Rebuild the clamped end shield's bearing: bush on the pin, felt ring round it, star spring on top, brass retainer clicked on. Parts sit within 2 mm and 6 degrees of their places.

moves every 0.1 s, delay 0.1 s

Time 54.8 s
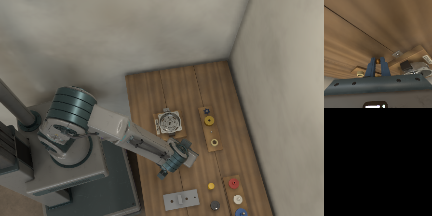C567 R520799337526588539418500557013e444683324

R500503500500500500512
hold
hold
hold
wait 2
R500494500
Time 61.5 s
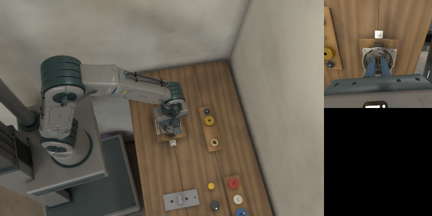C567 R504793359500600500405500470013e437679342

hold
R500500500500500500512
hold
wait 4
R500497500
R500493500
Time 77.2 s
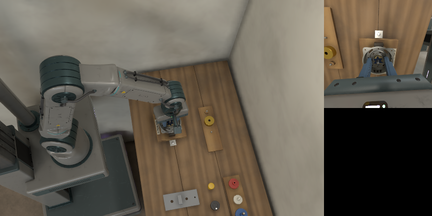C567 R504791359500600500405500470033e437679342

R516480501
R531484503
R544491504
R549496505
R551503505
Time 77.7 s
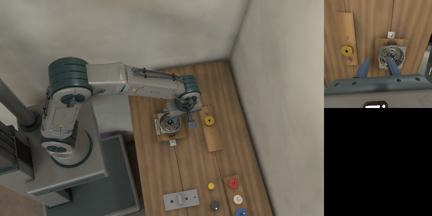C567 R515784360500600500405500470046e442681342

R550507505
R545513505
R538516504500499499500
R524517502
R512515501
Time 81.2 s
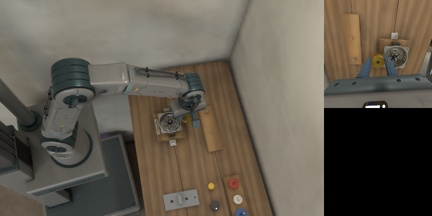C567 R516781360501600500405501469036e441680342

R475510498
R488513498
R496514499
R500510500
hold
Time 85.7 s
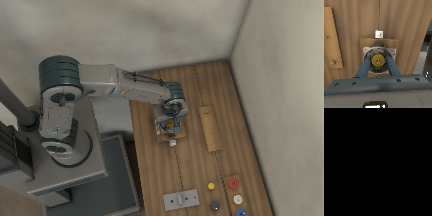C567 R504791359500600501405500469045e435679342

R500461499500500500540
R500462500500500501540
R500470500500500501525
R500481500
R499491499
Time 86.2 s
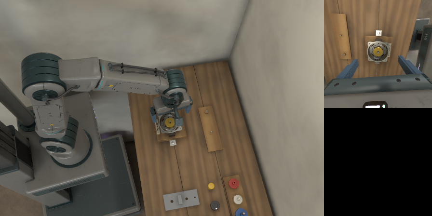C567 R504772359500600500405500469110e426677343

R500497500
hold
hold
hold
hold
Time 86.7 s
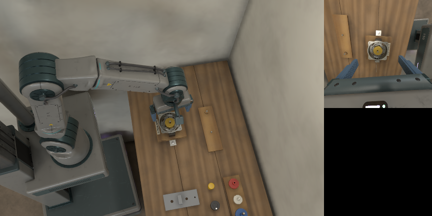C567 R504770359500600500405500469110e425676343

hold
hold
hold
hold
hold
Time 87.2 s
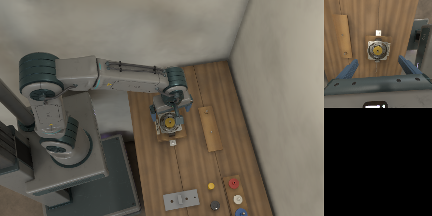C567 R504770359500600500405500469110e425676343

hold
hold
hold
hold
hold
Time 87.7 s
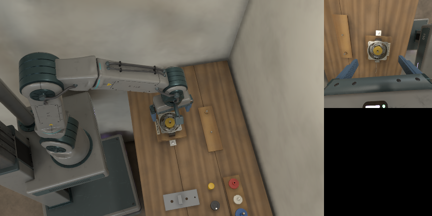C567 R504770359500600500405500469110e425676343

done
